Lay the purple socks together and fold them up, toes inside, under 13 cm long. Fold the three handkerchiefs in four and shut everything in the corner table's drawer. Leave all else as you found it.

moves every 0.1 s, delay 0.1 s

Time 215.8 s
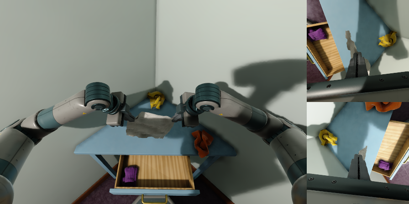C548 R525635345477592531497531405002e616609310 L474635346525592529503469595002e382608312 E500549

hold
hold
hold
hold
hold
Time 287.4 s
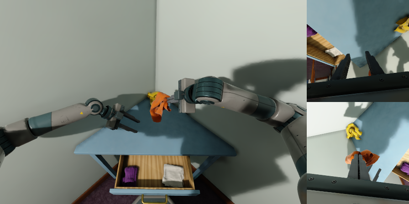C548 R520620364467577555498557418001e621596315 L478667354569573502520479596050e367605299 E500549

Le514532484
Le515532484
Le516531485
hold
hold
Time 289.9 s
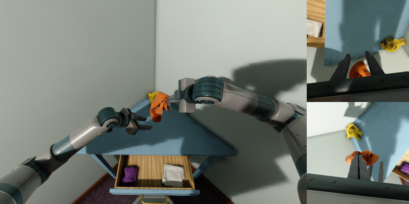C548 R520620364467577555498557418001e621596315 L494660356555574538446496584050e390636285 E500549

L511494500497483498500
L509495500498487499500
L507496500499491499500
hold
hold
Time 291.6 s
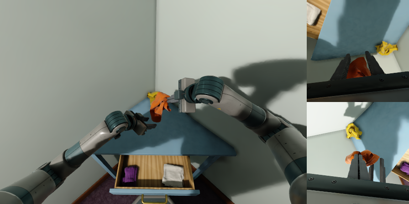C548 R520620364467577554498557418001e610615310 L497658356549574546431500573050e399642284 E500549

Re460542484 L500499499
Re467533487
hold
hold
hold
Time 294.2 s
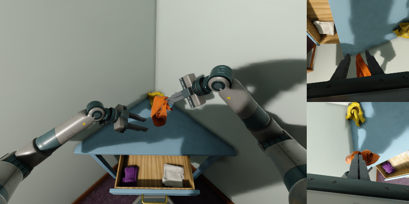C548 R519621364444577530540557429001e616616304 L491653349576564511486500599050e376624289 E500549

R499500498500487500500 L508496496500512497500
R500500499500491500500 L506496497500508497500
hold
R500499499 L502499498500502499500
hold
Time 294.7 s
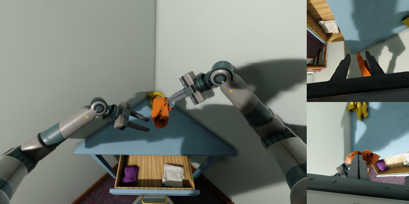C548 R519621364440577521550557435001e616614305 L494652348579561501499501600050e377623292 E500549

hold
L500499499
hold
hold
hold
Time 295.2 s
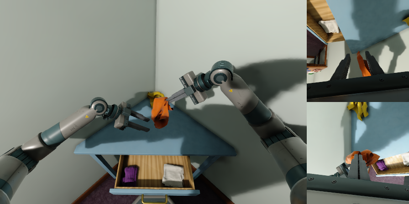C548 R519621364440577521550557435001e616614305 L494652348579561500499500600050e378623292 E500549

hold
R499499498
hold
hold
R500499499
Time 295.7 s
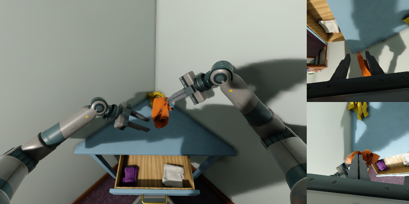C548 R518621364440577521550557435001e616614305 L494652348579561500499500600050e378623292 E500549

hold
hold
L503501499
L506503499
L512507499
L517510500500500500497
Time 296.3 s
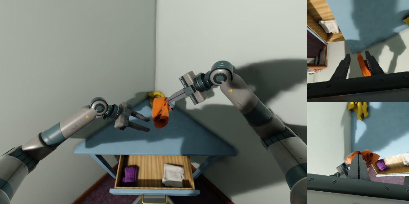C548 R518621364440577521550557435001e616614305 L495653348579561500499500600050e379624292 E500549

L522512500
L524513500
L525514500
L523513500
L519511499
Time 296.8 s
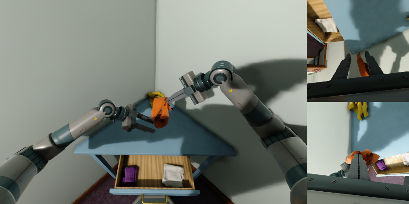C548 R518621364440577521550557435001e616614305 L503658348579561500499501600047e386628294 E500549

L514508499
hold
hold
L501500499
hold
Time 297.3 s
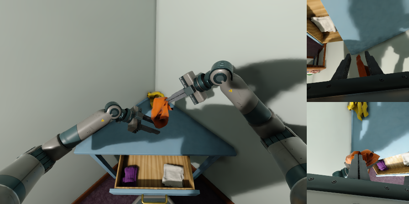C548 R518621364440577521550557435001e616614305 L507660348579561500499501600047e389630295 E500549

hold
L500499499500500500491
hold
hold
hold
L500500500500500500485
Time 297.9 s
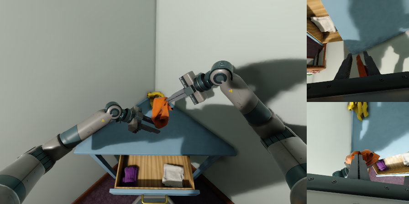C548 R518621364440577521550557435001e616614305 L508660348579561500499501600038e389630295 E500549

hold
L501500500500500500485
L501500500
L501500500501500500495
hold
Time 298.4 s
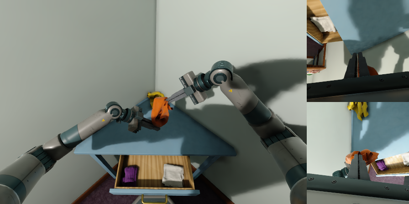C548 R518621364440577521550557435001e616614305 L508661349579561500499501600002e389630295 E500549

hold
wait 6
Le505503500
Le511510494
Le518518489
Le524523485
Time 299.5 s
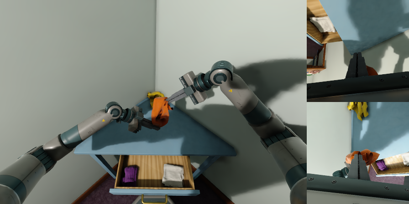C548 R518621364440577521550557435001e616614305 L508661349579561500500500600002e391632293 E500549

Le522520487
Le517514491
hold
hold
hold
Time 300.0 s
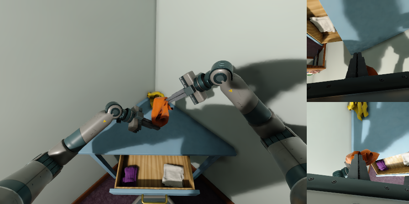C548 R518621364440577521550557435001e616614305 L508661349579561500500500600002e396637289 E500549

hold
hold
hold
R500500498 L497497499500500501500
R501501498500501499500 L493495499501500501500
R503503497499503499500 L487491500503500502500
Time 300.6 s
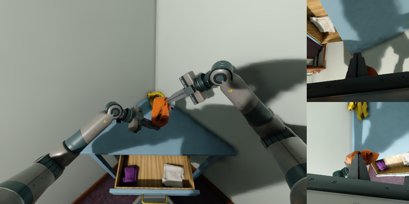C548 R519621363440577521550557435001e616614305 L507660349579562500499500600002e396637290 E500549

R505504496498505498500 L482487501505501503500
R507506495497508498500 L478484502506501504500
R508508494497509497500 L476482502507501505500
R510510493496511497500 L476480502507501505500
R511511492496512497500 L478480502507501505500
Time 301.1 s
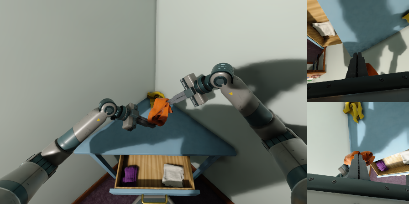C548 R521624362444579524545554429001e617615303 L499655350575566505500492600002e389633290 E500549

R512512492495513497500 L482479502507501505500
R512513491495514497500 L485479502507500505500
R512513492494514497500 L488477503507500506500
R512514492494514498500 L489475504507500506500
R513513492494514498500 L489474504507500506500
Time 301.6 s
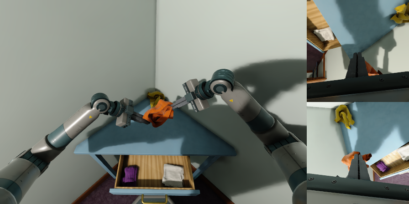C548 R526629359452583528533547418001e619617300 L493647351570570511502483599002e385628293 E500549

R513513492495514498500 L489473505508499506500
R512511492495513498500 L490474505508499506500
R511511492495512498500 L492474504507499505500
R509509493496510499500 L493477504506499505500
R508508495497509499500 L494480503506499504500
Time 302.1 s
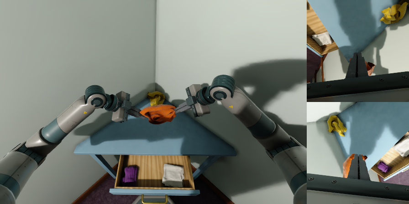C548 R530634357459586530519540410001e620619297 L490637354565574519502474596002e383623298 E500549

R506505496497506499500 L495484502
R504504497498504499500e497505497 L496489501503500502500
R502502497 L498493501502500501500
L499496500
R500499499500501500500
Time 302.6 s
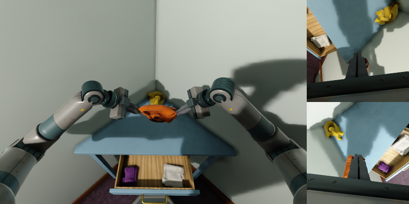C548 R532636356461587530514537408001e619620296 L488633355563575522503470595002e382621300 E500549

R500499499
hold
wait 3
R500499499500500500510
R500499499500500500508
hold
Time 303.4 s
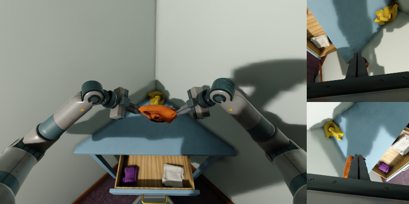C548 R532636356461587530513537408010e619620295 L488633355563575522503469595002e382621300 E500549

hold
R500499499500500500519
R501499499
hold
hold
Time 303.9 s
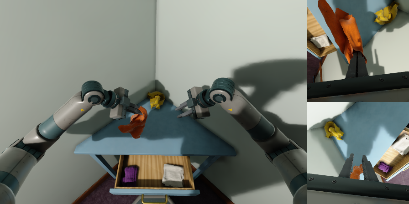C548 R532636356461587530513537408028e619620295 L488633355563575522503469595002e382621300 E500549

R500499499500500500512
R501499499
hold
hold
R501500498500500501500 L500498499
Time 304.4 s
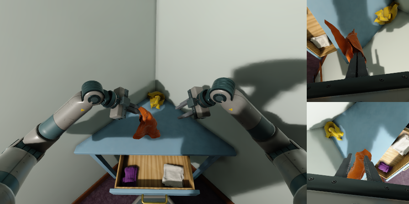C548 R532636356461587530513537408040e620620295 L488633355563575522503469595002e382621300 E500549

R501502498 L501496500
R502506498499500503505 L503493502501500499500
R503510497498500505500 L505489504502499498500
R504515497496500508505 L507484507503499498500
R505519496495500510500 L509480509504498497500
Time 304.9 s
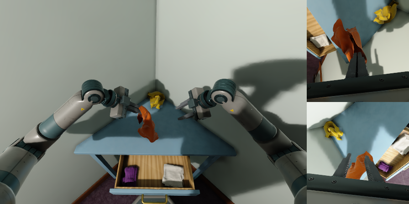C548 R533639355458586528512536408046e622621291 L489631356563574523502469595002e383621301 E500549

R506522496495500512500 L511477511505498496500
R506525496494501513500 L512475511505498496500
R506525495494501513503 L512474512505498496500
R505525495495501513500 L511474512505499496500e513500511
R505524496495501513500 L511476511505499496500e512500510
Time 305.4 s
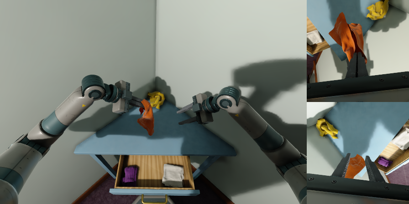C548 R535648354445580522506531405049e626625280 L493622360566569529498463593002e386620305 E500549

R504522496496501512500 L510478510505499496500
R504518497497501510500 L508481508504499497500
R503513497498501507500 L506486506503499497500
R502508498499501505500 L504490504
R500504498
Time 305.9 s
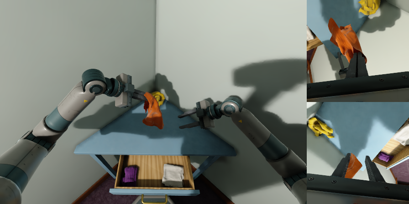C548 R537655353434573519501527404049e627628272 L497615364569565533495459591002e390619308 E500549

hold
hold
hold
hold
hold
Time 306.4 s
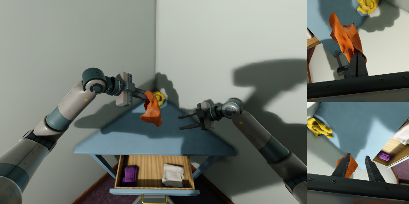C548 R537656353433572519500526404049e627628271 L497614365569564534495458591002e390619308 E500549

hold
hold
hold
hold
hold
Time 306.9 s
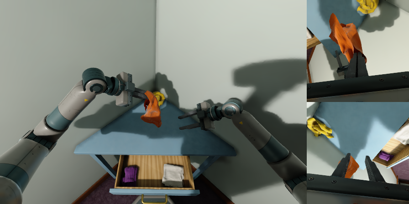C548 R537656353433572519500526404049e627628271 L497614364569564534495458591002e390619308 E500549

hold
hold
hold
hold
hold
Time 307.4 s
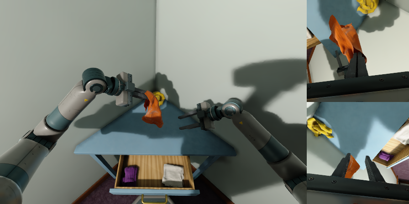C548 R537656353433572519500526404049e627628271 L497614364569564534495458591002e390619308 E500549

hold
hold
hold
hold
hold
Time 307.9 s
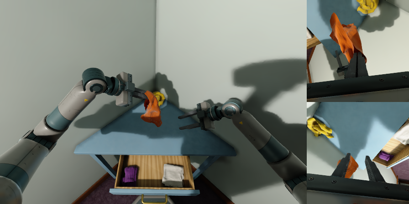C548 R537656353433572519500526404049e627628271 L497614364569564534495458591002e390619308 E500549

hold
hold
hold
hold
hold
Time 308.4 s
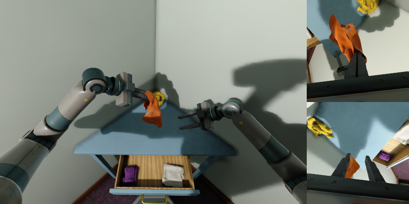C548 R537656353433572519500526404049e627628271 L497614364569564534495458591002e390619308 E500549

hold
hold
hold
hold
hold
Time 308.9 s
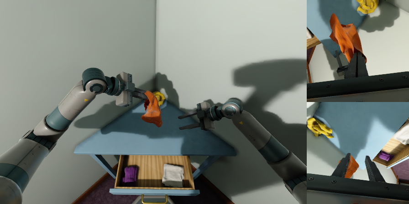C548 R537656353433572519500526404049e627628271 L497614364569564534495458591002e390619308 E500549

hold
hold
hold
hold
hold
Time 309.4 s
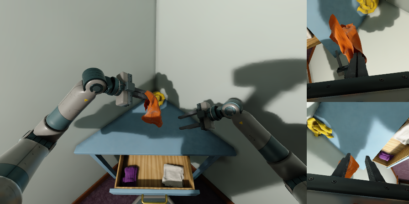C548 R537656353433572519500526404049e627628271 L497614364569564534495458591002e390619308 E500549

hold
hold
hold
L499487499
L499485499
L496524499
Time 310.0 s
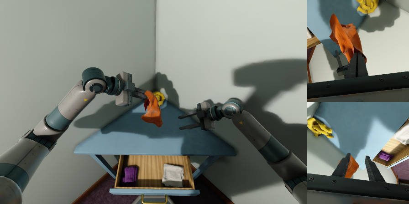C548 R537656353433572519500526404049e627628271 L497612365569564534495458591002e390618310 E500549

L492580499
L492577498
L497506498
L503432498
L503454499
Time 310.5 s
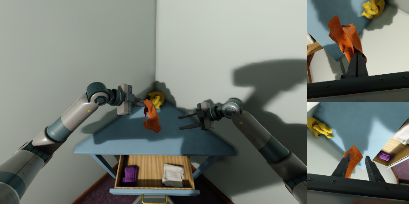C548 R537656353433572519500526404049e628628271 L496622365569563534494458591002e388623303 E500549

L499529499e500513485
L495570497
L497519497
L502439498
L505416499
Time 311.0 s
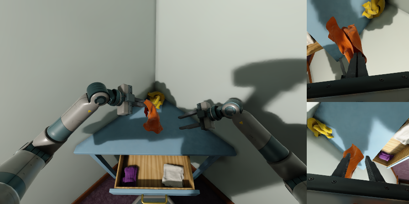C548 R537656353433572519500526404049e628628271 L496623365569563534494458591002e389624302 E500549

L506448499
L504490497
L501510497
L498511497
L498507498
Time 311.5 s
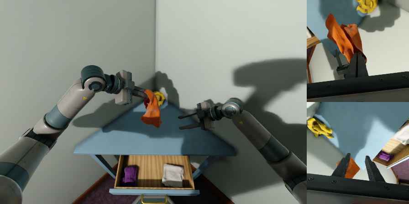C548 R537656353433572519500526404049e627628271 L497613364569564533495458591002e390619309 E500549

hold
hold
hold
hold
hold
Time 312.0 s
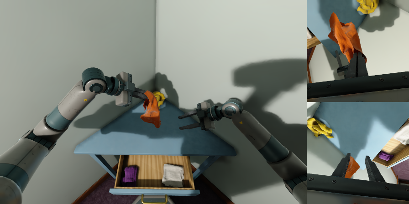C548 R537656353433572519500526404049e627628271 L497614364569564534495458591002e390619308 E500549

hold
hold
hold
hold
hold
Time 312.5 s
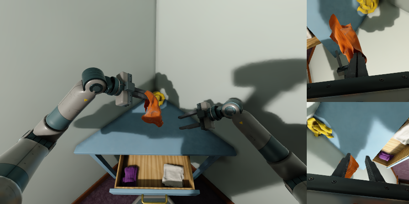C548 R537656353433572519500526404049e627628271 L497614364569564534495458591002e390619309 E500549

hold
hold
hold
hold
hold
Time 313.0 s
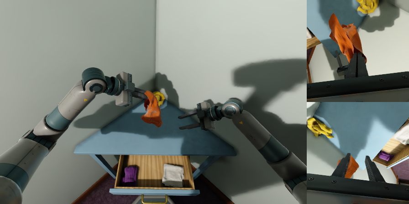C548 R537656353433572519500526404049e627628271 L497614364569564534495458591002e390619309 E500549

hold
hold
hold
hold
hold
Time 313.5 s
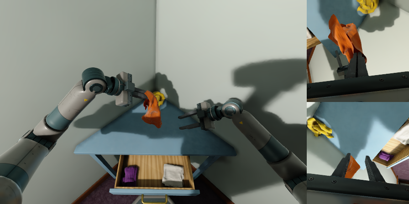C548 R537656353433572519500526404049e627628271 L497614364569564534495458591002e390619309 E500549

hold
hold
hold
hold
hold
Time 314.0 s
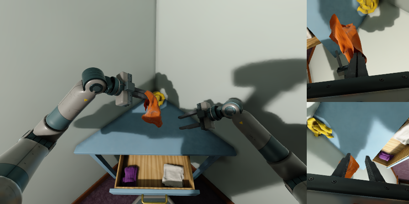C548 R537656353433572519500526404049e627628271 L497614364569564534495458591002e390619309 E500549

hold
hold
R498500498499501501500
R497501497498502501500
R495503494497503503500
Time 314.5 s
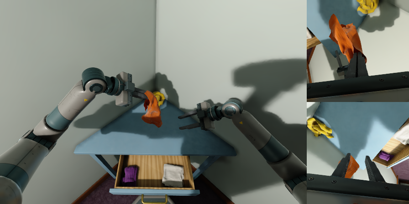C548 R537656353433571519500526403049e627628271 L497614364569564534495458591002e390619309 E500549

R493504492497505504500
R490506490496506506500
R488507488495508507500
R487509487495509508500
R486509486495509509500
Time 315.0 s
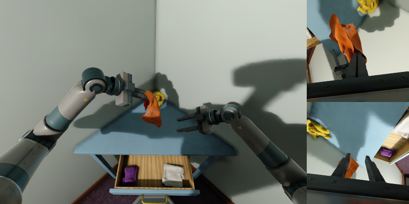C548 R533659350429567521490520402049e626632265 L497614364569564534495458591002e390619309 E500549

R486509486495510510500 L499499499
R486508486495510510500
R488508487496509509500
R489507489496508507500
R492505491497506506500
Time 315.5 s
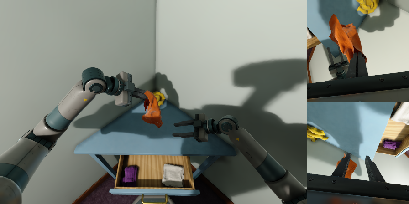C548 R528663345424560526476511404049e622637255 L497614364569564534495458591002e390619309 E500549

R494503494498505504500
R496502496
hold
hold
hold
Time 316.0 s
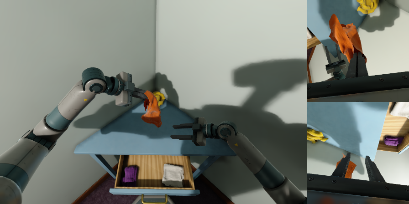C548 R527664344423557529471509405049e621638252 L497614365569564534495458591002e390619309 E500549

L499500499501499502500
L498502500501499504500
L497504501501498508500
L496507502501497511500
L495511503502496515500
L495513504503495518500
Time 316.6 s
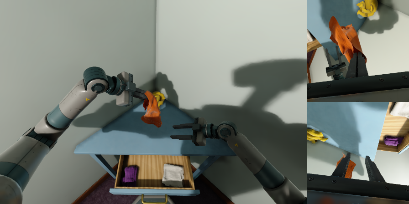C548 R527664344423557529471509405049e621638252 L497616365563569536496457590002e392617312 E500549

L494515505503495520500
L493515506504494520500
L493515506504494520500
L492514505504493520500
L493512505504494518500e519485520
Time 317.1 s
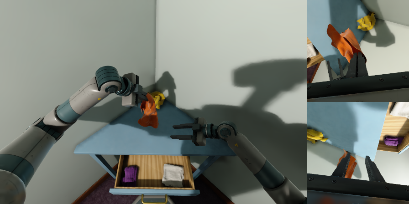C548 R526664344423558529471509405049e621638252 L494622368541581543502452588002e399612320 E500549

L494511504504494516500e513480520
L495508503503496512500e507479517
L496506502503497509500e503481514
Le501487509
hold
